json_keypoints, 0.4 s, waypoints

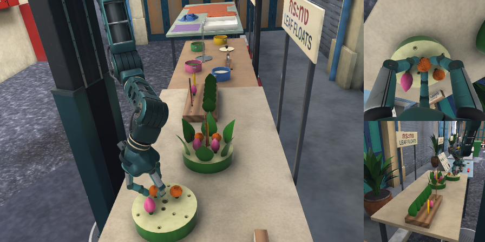R 328 -276 76, 13 13 -98, 79 58 18, 28, tips 0 -21 152, 19 11 153, -21 12 152. Base. Camera 690 -760 629, -40 77 -50, 90 42 -8
{"arm": {"points": [311.9, -291.3, 193.7, 309.0, -290.0, 71.3, 347.3, -262.0, 80.2], "thumb": [0.0, -21.5, 151.9], "index": [18.6, 10.8, 152.6], "middle": [-21.0, 12.1, 151.6]}, "base": [0.0, 0.0, 0.000]}

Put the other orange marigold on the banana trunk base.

{"arm": {"points": [312.1, -291.5, 190.9, 315.2, -286.0, 69.9, 341.7, -266.6, 76.1], "thumb": [0.0, -18.3, 150.8], "index": [14.6, 7.7, 150.4], "middle": [-17.9, 8.1, 150.5]}}
